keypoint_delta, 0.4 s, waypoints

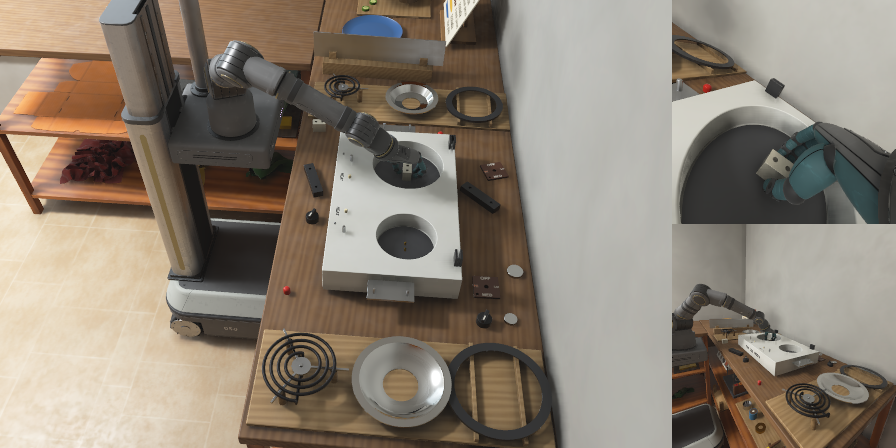R 178 1085 1158, 8 97 24, 99 -5 -11, 28, tips 13 18 104, 18 59 105, 2 59 105. Base. Camera 1140, 0 74 67, 100 0 0

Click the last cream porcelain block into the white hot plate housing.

R500491500490501501509500499t500496500i500505500m501505500 B500500500
